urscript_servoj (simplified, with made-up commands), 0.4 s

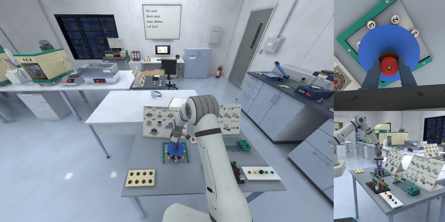R joints -28 47 100 0 33 129, 548 258 117, 0 0 -100, -98 19 0, 31. Torso joints 592. Base. Camera 7 174 857, 77 22 -60, 28 -96 0
servoj([-0.4858, 0.8152, 1.7448, 0.0028, 0.5840, 2.2482])
rq_move(182)
set_torso([0.592])
set_base([0.000, 0.000, 0.0000])

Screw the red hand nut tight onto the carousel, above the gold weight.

servoj([-0.4858, 0.8046, 1.7457, 0.0026, 0.5938, 2.2483])
rq_move(150)
set_base([0.000, 0.000, 0.0003])
